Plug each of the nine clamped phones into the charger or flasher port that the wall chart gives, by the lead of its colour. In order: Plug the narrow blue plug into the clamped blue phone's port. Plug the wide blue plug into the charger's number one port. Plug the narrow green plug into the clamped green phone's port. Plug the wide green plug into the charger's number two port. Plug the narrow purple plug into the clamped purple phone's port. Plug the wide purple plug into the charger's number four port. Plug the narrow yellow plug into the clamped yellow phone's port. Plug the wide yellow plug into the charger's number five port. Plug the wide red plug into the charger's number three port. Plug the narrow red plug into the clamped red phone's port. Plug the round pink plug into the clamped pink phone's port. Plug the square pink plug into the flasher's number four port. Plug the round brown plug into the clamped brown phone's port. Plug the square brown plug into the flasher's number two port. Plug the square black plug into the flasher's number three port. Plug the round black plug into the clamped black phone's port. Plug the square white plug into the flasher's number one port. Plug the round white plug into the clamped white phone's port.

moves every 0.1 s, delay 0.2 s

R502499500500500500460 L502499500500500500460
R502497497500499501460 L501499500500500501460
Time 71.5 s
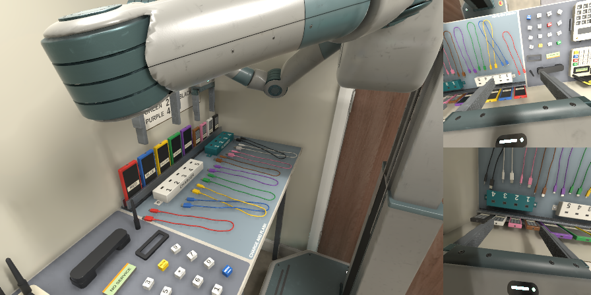C527 R479601526500600500456500410128e559562521 L459566402500600500456500410128e473509319

R502495492500498503460e503501502 L500499498499500501460
R502491481501494506460e508503506 L499499495498500503460
R500487467501489510460e514504511 L497499491497501505460
R497485449501483515467e518502517 L496499487496502507472
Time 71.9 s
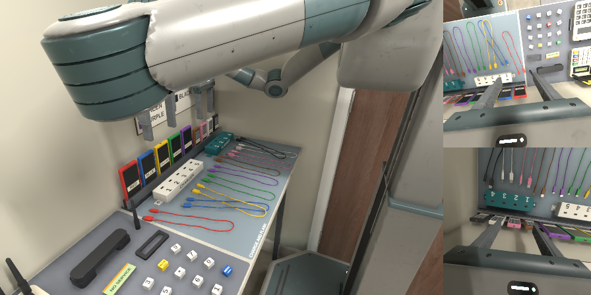C527 R479600525499600500457499410073e559563521 L459567401499600500456499410070e473509318

R493485432501478520500e520503516 L494499482495502509500
R502499501500500500500 L502499501500500500500
R500500499
hold
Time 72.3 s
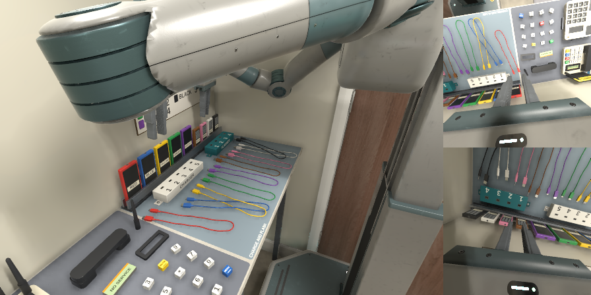C527 R478597518491600501465498407025e562564524 L457567396492600496455493411027e474509317

hold
hold
hold
B496503500
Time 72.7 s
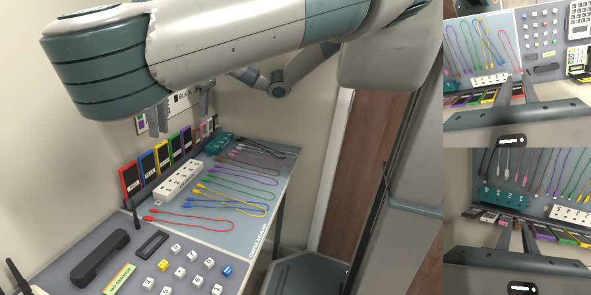C527 R478597518491600501465498406025e562564523 L458567400496600497455496411027e474509318

B486509500
B473518500
B461525501
B453530501
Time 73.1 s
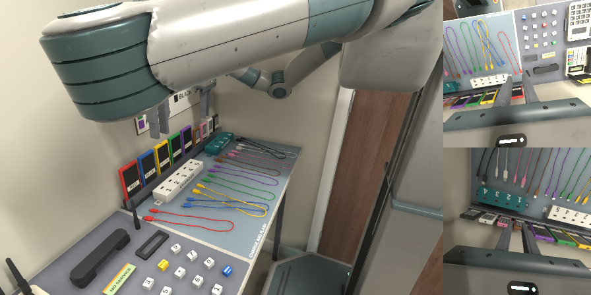C527 R480598515491600500465497406025e563564521 L460567397496600497455496411027e475509315

B450532501
B452531501
B459526501
B471519500
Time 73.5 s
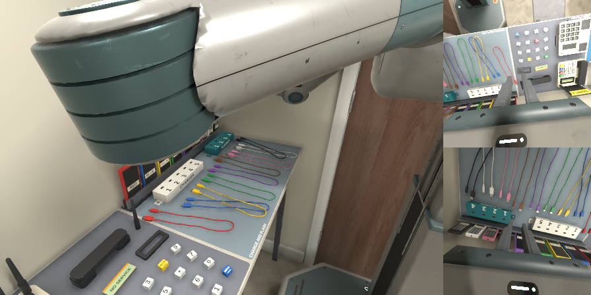C527 R493597494491600501465498406025e575564503 L473566375496600498456496410027e486509297

B485511500
hold
hold
hold
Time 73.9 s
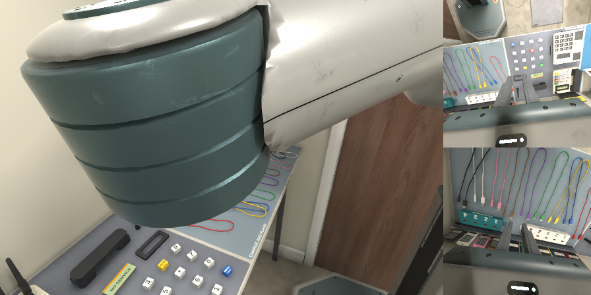C527 R498597483491600501465498406025e582564490 L479566365496600498456496410027e494509285

hold
hold
L503498497
hold
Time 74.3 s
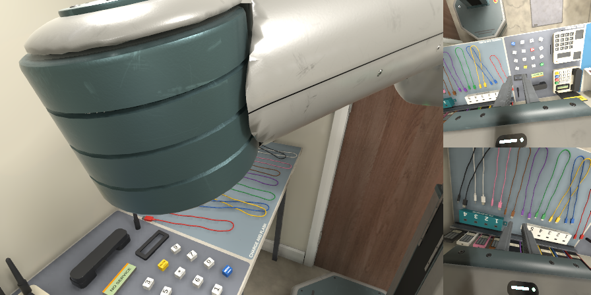C527 R498597484491600501465497406025e582564490 L478567366496600497456496410027e494509284

hold
hold
hold
hold
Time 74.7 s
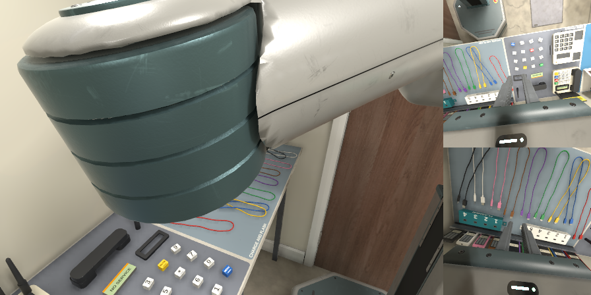C527 R498597483491600501465498406025e582564490 L478567365496600498456496410027e494509284

hold
hold
R499501497499498502500 L501499499499500501500
R495503493498494504500e502498506 L499499496499500502500
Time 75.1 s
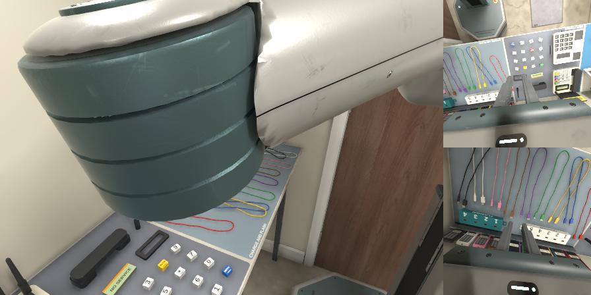C527 R498597483491600501465498406025e582564490 L478567365496600498456496410027e494509284

R489507483497488508500e506499509 L498499491497501504500
R483510472496482512500e508502506 L496499484496501505500
R476512458495474517500 L494499477494501507500
R470513446494469522500 L492499470493501509500
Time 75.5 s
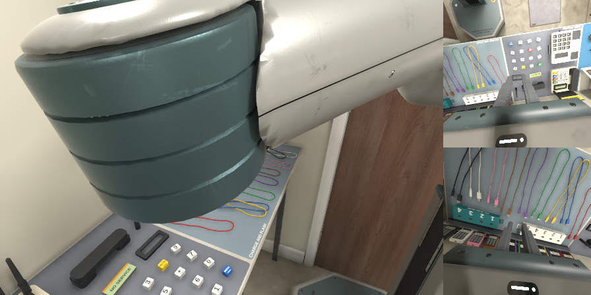C527 R495599480486599498473494404025e583564491 L477567364493600496456493411027e494509283

R467510438494465527500 L491498464491501510500
R467508433495464530500 L491497460489501511500
R470504432497465533500 L491496456488500512500
R473500432500466535500 L492495453486500512500
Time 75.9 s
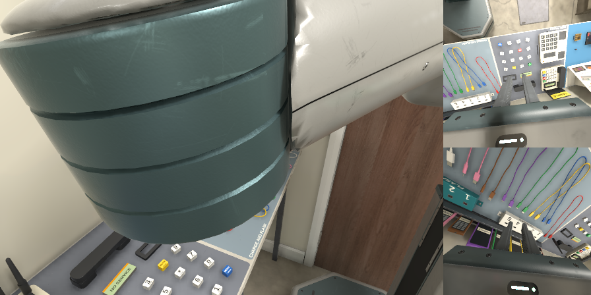C527 R486603464467593484508486401025e587567490 L475567354484598488456482412027e496508279

R477496435504468537500 L493493449485499512500e509490484
R481494438507471539500 L495492446483499511500e508485484
R487493444512474540500 L497490443480497510500e505480487
R494493451517478540500 L500489444479496508500e502477492
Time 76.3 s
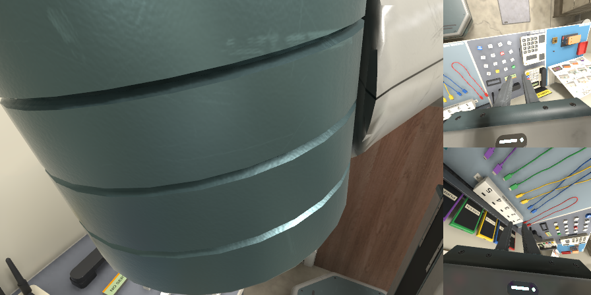C527 R478604443445577468547497412025e593574486 L472566339472592474459464416027e500505273

R502493458523482540500e535522482 L502493455481495506500e499485498
R509494464527485538500e539525476 L502499468485495504500e497493503
R517495469532488535500 L501506481489496502500e494499509
R522496472535490532500 L501510490492495500500e491498513
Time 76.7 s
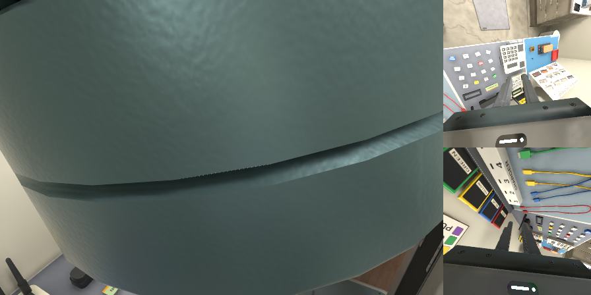C527 R475602427424555464560536428025e603580482 L472563322466582454466444424027e501499269

R527497475539492528500 L500512497493495499500e488498517
R531497477540493525500 L501512501494494498500e486498522
R534496479542495522500 L501513504494493497500e484497526
R537494479543495520500 L501511507494492497500e483496528
